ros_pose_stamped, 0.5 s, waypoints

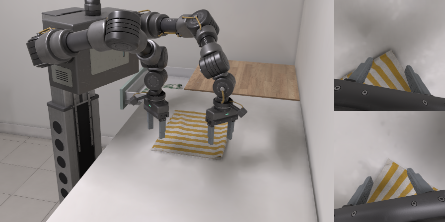R 401 -47 920, 0 0 -100, -92 39 0, 78. L 625 45 921, 0 0 -100, -39 -92 0, 74. Base. Camera 1222 -1091 1596, -54 73 -41, 80 60 1
right_pose: {position: {x: 0.4010, y: -0.0469, z: 0.9205}, orientation: {x: 0.552, y: -0.834, z: 0.001, w: 0.000}}
right_gripper: {position: 0.0783}
left_pose: {position: {x: 0.6249, y: 0.0450, z: 0.9210}, orientation: {x: 0.980, y: -0.199, z: 0.000, w: 0.002}}
left_gripper: {position: 0.0740}
base: {forward: 0.0000, left: 0.0000, turn_left: 0.000}

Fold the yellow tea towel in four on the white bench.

right_pose: {position: {x: 0.4008, y: -0.0460, z: 0.8507}, orientation: {x: 0.552, y: -0.834, z: 0.002, w: -0.002}}
right_gripper: {position: 0.0807}
left_pose: {position: {x: 0.6244, y: 0.0444, z: 0.8516}, orientation: {x: 0.981, y: -0.195, z: -0.001, w: 0.002}}
base: {forward: -0.0001, left: 0.0000, turn_left: 0.000}
